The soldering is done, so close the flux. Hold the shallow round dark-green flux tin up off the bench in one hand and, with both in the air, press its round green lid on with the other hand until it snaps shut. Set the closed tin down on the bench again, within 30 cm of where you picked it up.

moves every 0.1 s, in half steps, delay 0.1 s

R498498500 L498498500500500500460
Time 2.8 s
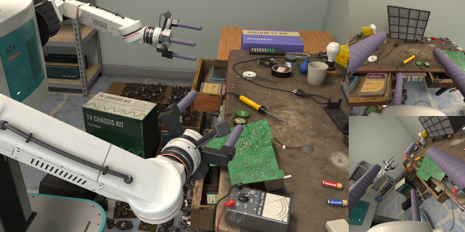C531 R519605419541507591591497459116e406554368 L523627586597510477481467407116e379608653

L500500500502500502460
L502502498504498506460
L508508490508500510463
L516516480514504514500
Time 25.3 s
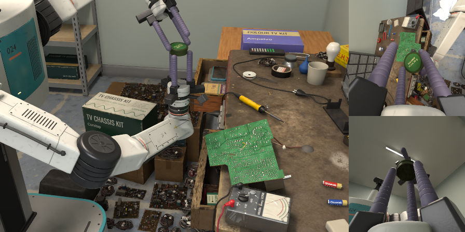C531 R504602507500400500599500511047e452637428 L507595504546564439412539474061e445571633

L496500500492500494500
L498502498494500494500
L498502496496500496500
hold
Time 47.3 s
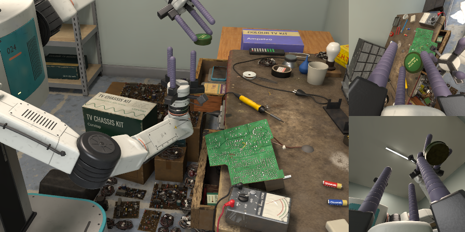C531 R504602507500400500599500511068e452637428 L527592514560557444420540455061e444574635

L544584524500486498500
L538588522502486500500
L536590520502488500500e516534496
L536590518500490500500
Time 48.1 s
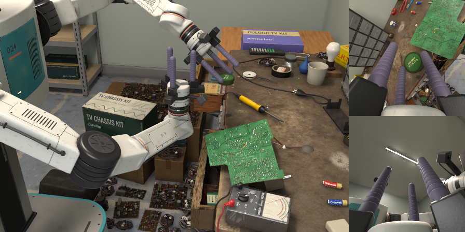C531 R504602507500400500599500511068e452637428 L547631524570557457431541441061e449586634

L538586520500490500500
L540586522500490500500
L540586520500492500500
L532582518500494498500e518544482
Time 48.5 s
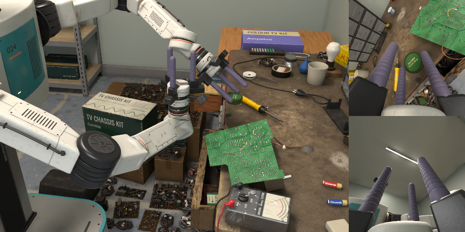C531 R504602507500400500599500511068e452637428 L556651529573557462435541436061e453593631

L522574514500496498500e514542486
L512558508e512534486
L502542500
L498528498
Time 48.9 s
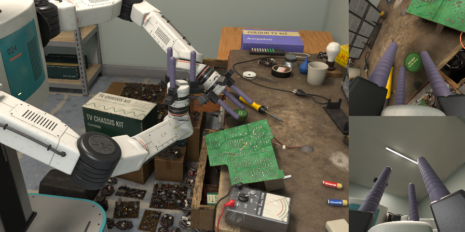C531 R504602507500400500599500511068e452637428 L562668532574556464437541434061e456601628

L496518498
L498506500
hold
hold
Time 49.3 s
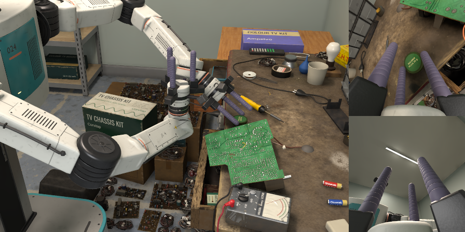C531 R504602507500400500599500511068e452637428 L562673532574556464437541434061e456604627

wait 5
L498496500500500500519
hold
hold
hold
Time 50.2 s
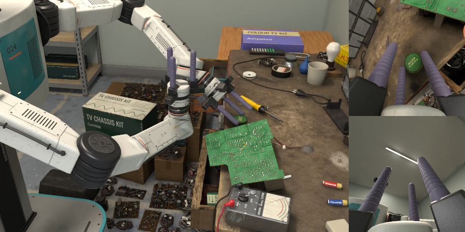C531 R504602507500400500599500511068e452637428 L562673532574556464437541434062e456603627

hold
hold
L496494500
L490486502
L480476506
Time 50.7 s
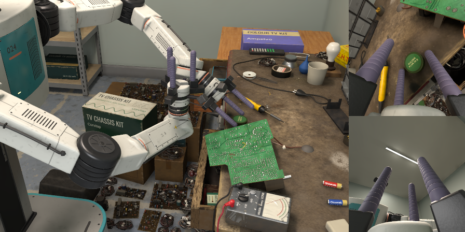C531 R504602507500400500599500511068e452637428 L562673532574556464437541434080e456603627

L466464512
L454454520
L440450527
L438454527
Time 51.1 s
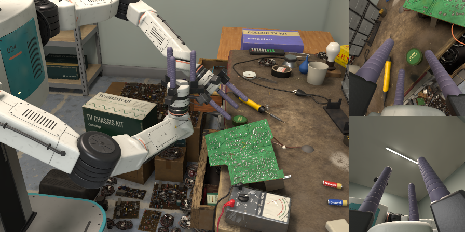C531 R504602507500400500599500511068e452637428 L556667535574556464437541434080e450600633

L444460524
L458470516
L474480508
L486488504
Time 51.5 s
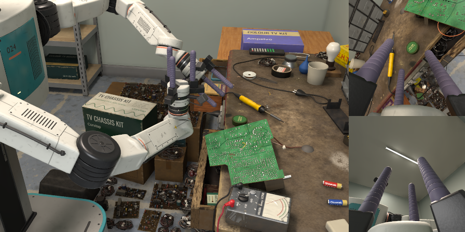C531 R504602507500400500599500511068e452637428 L543657541574556464437541434080e440597641

L492494502
hold
hold
hold
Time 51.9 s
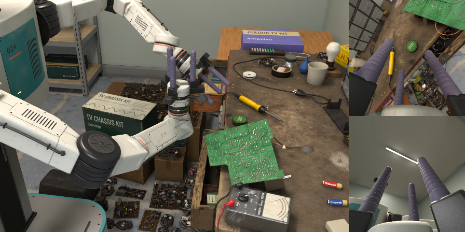C531 R504602507500400500599500511068e452637428 L541656542574556464437541434080e438596642

hold
hold
hold
hold
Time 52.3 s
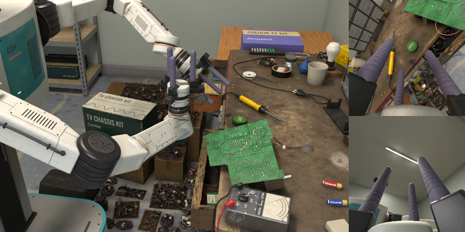C531 R504602507500400500599500511068e452637428 L542656542574556464437541434080e438596642

hold
hold
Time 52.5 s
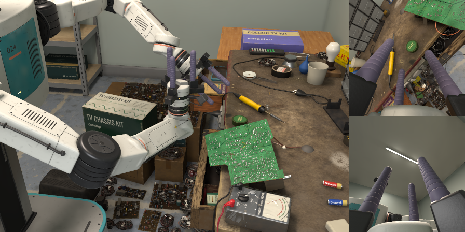C531 R504602507500400500599500511068e452637428 L542656542574556464437541434080e438596642

hold
hold
hold
hold
hold
hold
L498496500
hold
hold
hold
L498498498
done
